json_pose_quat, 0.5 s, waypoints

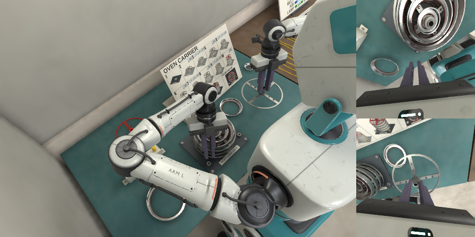R 359 -216 152, -19 6 -98, -30 -95 0, 24. L 273 162 135, -34 17 -92, -45 -89 0, 14. Base. Camera 31 403 895, 49 -27 -83, -58 -81 -8
{"right": {"position": [0.359, -0.216, 0.152], "rotation": [0.015, -0.983, 0.152, 0.097], "gripper": 0.024}, "left": {"position": [0.273, 0.162, 0.135], "rotation": [0.045, -0.954, 0.227, 0.191], "gripper": 0.014}, "base": [0.000, 0.000, 0.000]}

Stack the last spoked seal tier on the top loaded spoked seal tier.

{"right": {"position": [0.354, -0.055, 0.198], "rotation": [0.015, -0.985, 0.143, 0.096], "gripper": 0.000}, "left": {"position": [0.248, 0.299, 0.086], "rotation": [0.030, -0.970, 0.139, 0.195]}}
